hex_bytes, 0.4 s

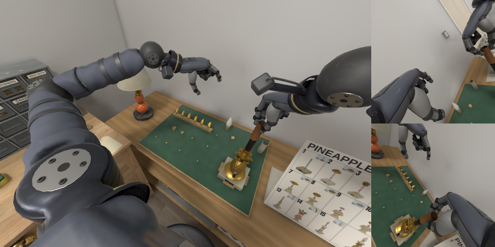R 219 273 263, 0 100 0, 15 0 99, 17, tips 15 31 124, 24 62 125, 6 64 125, -10 43 56, -22 42 51. L 86 250 452, 49 86 12, -84 50 -21, 50, tips 15 -2 124, 15 -92 126, 7 -43 74, -10 -40 66, -21 -39 59. Base. Camera 611, 0 71 70, 100 0 0

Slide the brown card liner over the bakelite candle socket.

7FE8058427FB7DF6BBFBD80080080080080080080080080080080080080080080080080080080080080078F800800800800800800800800800800800800800800800800800800
